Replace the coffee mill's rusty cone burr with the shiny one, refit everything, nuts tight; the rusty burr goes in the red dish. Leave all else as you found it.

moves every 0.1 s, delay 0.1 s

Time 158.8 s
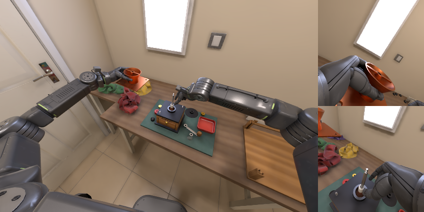C545 R524597358458590507516500599015t513520604i513560606m505536562r491534555l482533550e600558287 L464571381597523498495515401064t512501605i517418606m503432606r490427602l476413586e392572290

R496512500
R493517500
R491519500
R493516499
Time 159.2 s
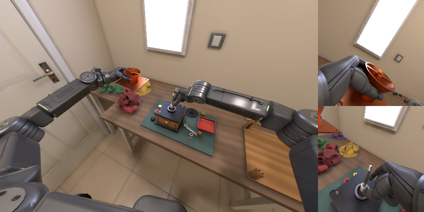C545 R521602359458590507516500599015t513520604i513560606m505536562r491534555l482533550e598561288 L464571381597523498495515401064t512501605i517418606m503432606r490427602l476413586e393572290

R495512499
hold
Lt500487502
hold
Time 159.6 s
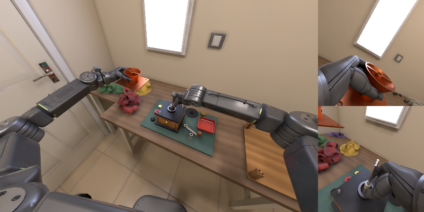C545 R520605359458590507516500599015t513520604i513560606m505536562r491534555l482533550e597563288 L464571381597523498495515401064t512501605i517418606m503432606r490427602l476413586e393572290

Rt500502500i500496500 Lt501486501m500509498r500501500
Rt500508500i500494500
Rt500505500i500494500
Rt499504500i500493500
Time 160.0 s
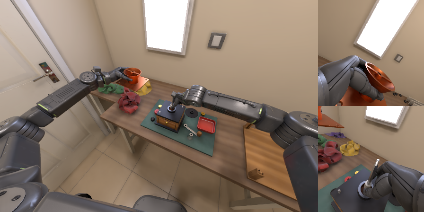C545 R520605359458590507516500599008t513525604i513555606m505536562r491534555l482533550e597563288 L464571381597523498495515401063t511501605i517418606m503432606r490428602l476413586e393572290

Rt499504500
Rt500502500i500498499
Rt501505499i501494498
Rt501509497i502489496m500500498r500500498l500501498
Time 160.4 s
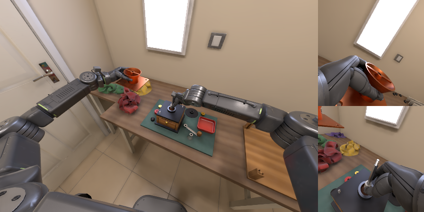C545 R520605359458590507516500599006t513526605i513552606m505536563r491534555l482533550e597563288 L464571381597523498495515401063t511501605i517418606m503432606r490428602l476413586e393572290

Rt501513495i502485495m500500497l501500498
Ri502486495r500500497l501500498
Rt501513496m500500497l501500498
Rr500500498l500500498
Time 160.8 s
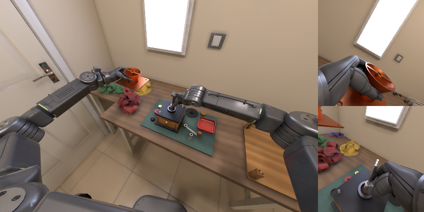C545 R520605359458590507516500599004t513526604i513550605m506536559r492534552l483533547e597563288 L464571381597523498495515401063t511501605i517418606m503432606r490428602l476413586e393572290

Rm500500497r500500498l500500498
hold
Rm500500497r500500498l500500498
hold
Rm500500498r500500498l500501499
R501494498
R501489498m500501498r500501498l500501499
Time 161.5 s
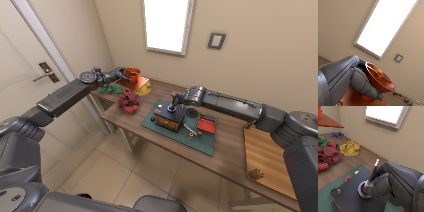C545 R520605359458590507516500599005t513526604i513550605m506537555r492534549l482534544e597563288 L464571381597523498495515401063t511501605i517418606m503432606r490428602l476413586e393572290

R501481499
R501474499e501485501
R501465499e500479502
R501457498
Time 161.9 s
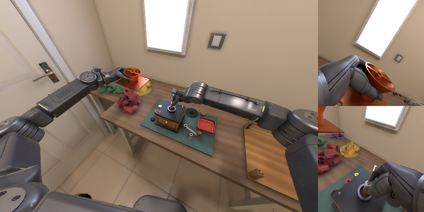C545 R520598359458590507516500599005t513526604i513550605m506538553r492534548l482534543e598558288 L464571381597523498495515401063t511501605i517418606m503432606r490428602l476413586e392572290

R501448498
R503444495
R512457481
R524476465
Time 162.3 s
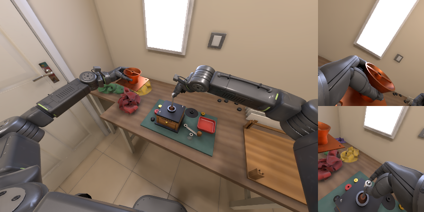C545 R521581358458590507517500599005t513526604i513550605m506538553r492534548l482534543e599550288 L464570381597523498495515401063t511501605i517418606m503432606r490428602l476413586e393572290

R533494453e540497466 L502498498
R538505449 Lt503486502m501509499l499500500
R534518453
R527530462
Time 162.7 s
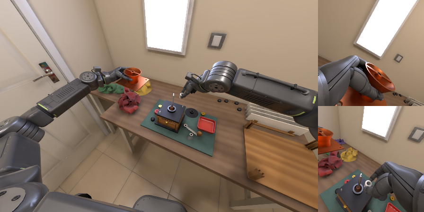C545 R531578344457590508517499599005t513526604i513550605m506538553r492534548l482534543e612550276 L464570381597523498495515401064t512501606i517418606m503432606r490428602l476413586e392572290

R517546474
R510557485
R505565492e505530491
R503567495500500500500e500531495
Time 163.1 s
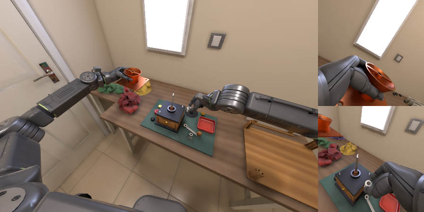C545 R537594336457590507517500599005t513526604i513550605m506538553r492534548l482534543e617559269 L464570382597523498495515401064t512501606i517418606m503432606r490428602l476413586e393572290

R501566496e497531497 Lt501486501
R501563497e495531498
R501557498e494528499
R500551498e494526499
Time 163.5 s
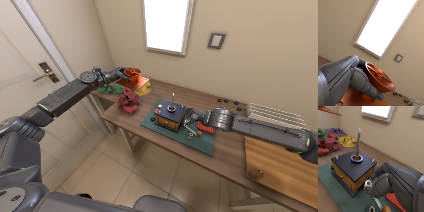C545 R537617335457590507516500599005t513526604i513550605m506538553r492534548l482534543e616570268 L464571382597523498495515401063t512501606i517418606m503432606r490428602l475413586e392572290

R501543498e494522499
R501536499e494519499
R500527499e495514500
R500520498
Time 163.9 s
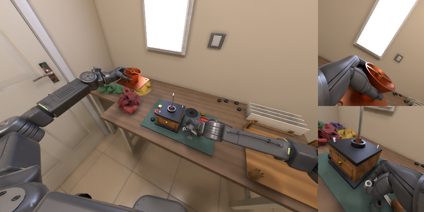C545 R538632335457590507516500599005t513526604i513550605m506538553r492534548l482534543e614576268 L464570382597523498495515401063t512501605i517418606m503432606r490428602l475413586e392572290

hold
R501504499
hold
hold
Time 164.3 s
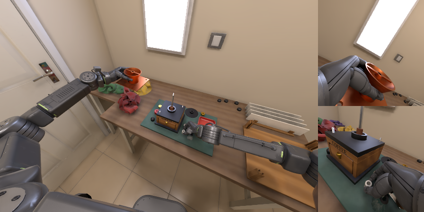C545 R537636335457590507516500599005t513526604i513550605m506538553r492534548l482534543e614578267 L464570382597523498495515401063t512501605i517418606m503432606r490428602l475413586e392572290

Ll501500500
hold
Rt500507498i501493498r500501500
Rt500499500i500499500r500500499 Ll500501501
Ri500501500r500499500
Rt500499500i500502500r500499500 Lt502487501l499502501
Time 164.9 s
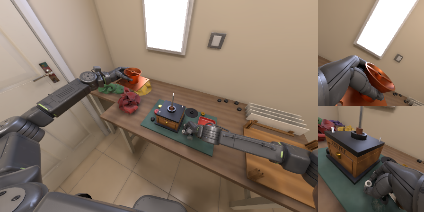C545 R538636335457590507516500599007t513524604i513552606m506538553r492534547l482534543e614578267 L464570382597523498495515401063t512501605i517418606m503432606r490428602l477414587e393572290

R503494498t500499500i500502500 Ll499502501
R508484497t500497500i500503500 Ll499502501
R510471497t500495500i500505500m500500501r500500501l500500501 Lt502486501i500504501l499502501
R510459497t500490500i500510500m500500502l500499503
